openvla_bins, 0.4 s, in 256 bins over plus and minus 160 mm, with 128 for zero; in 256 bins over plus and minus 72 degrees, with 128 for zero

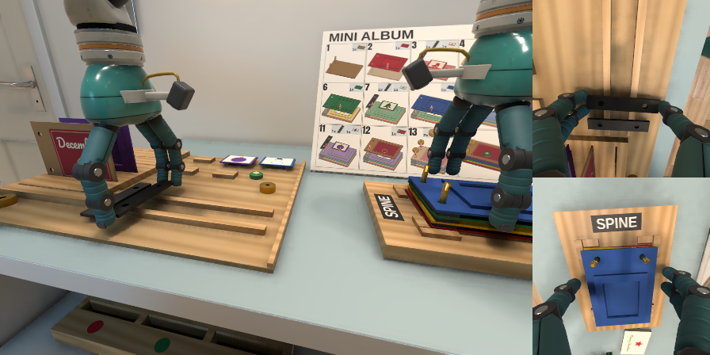R 227 6 273, 4 92 38, 25 -38 89, 113, tips 0 -66 145, 12 64 147, -12 65 147. L -158 17 313, 1 93 37, -25 36 -90, 95, tips 0 59 145, 12 -53 146, -12 -52 147. Base. Head 30 21. Camera 1020, 0 -93 -36

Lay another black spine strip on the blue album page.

141 93 92 127 120 126 229 128 128 128 128 128 128 128 128 128 147 82 108 128 128 128 162 128 128 128 128 128 128 128 128 128 128 128 128 128 128
